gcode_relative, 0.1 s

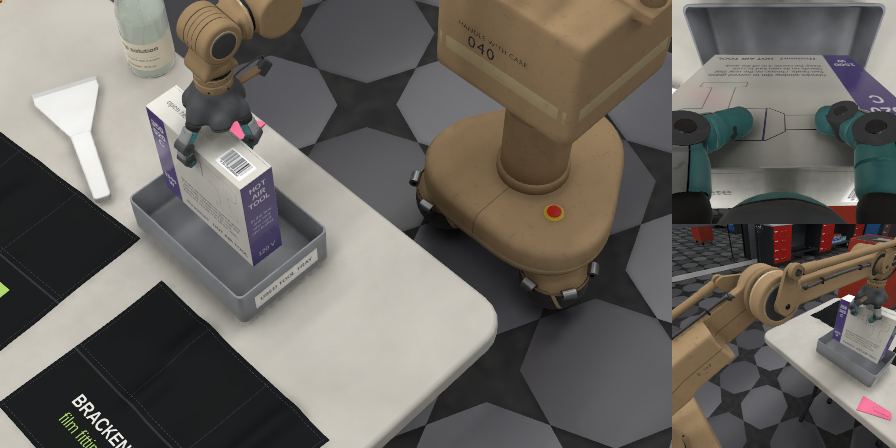R 816 -50 1006, 8 0 -100, 50 86 4, 70, tips 0 -38 117, 33 19 118, -51 30 119. Camera 1443 954 2348, -38 -45 -81, -72 69 -4

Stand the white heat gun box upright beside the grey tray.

G91 G1 X-0.2 Y-0.5 Z7.4 A0.0 B0.0 C0.0 S55.3
